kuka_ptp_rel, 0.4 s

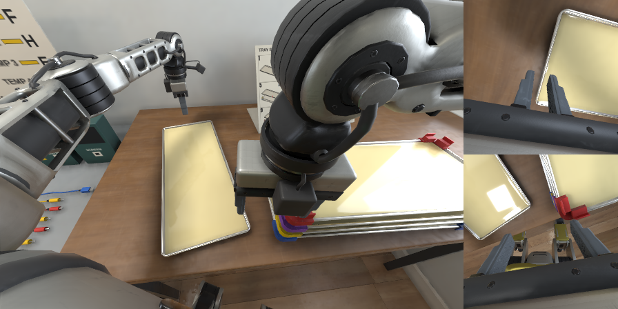R joints 108 14 -84 125 -72 89 98, 250 -1 1042, 4 0 -100, 24 -97 1, 86. L joints 88 33 -82 39 -96 93 -51, 598 360 958, 0 0 -100, -84 -55 0, 21. Torso joints 406. Base. Camera 117 24 1281, 67 21 -71, 29 -96 0

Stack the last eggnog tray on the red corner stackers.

R: PTP_REL {A1 -7.22, A2 -19.22, A3 -8.53, A4 -7.32, A5 -10.06, A6 -6.91, A7 -5.52}
L: PTP_REL {A1 0.04, A2 -0.27, A3 -0.02, A4 -0.51, A5 -0.04, A6 -0.02, A7 -0.24}
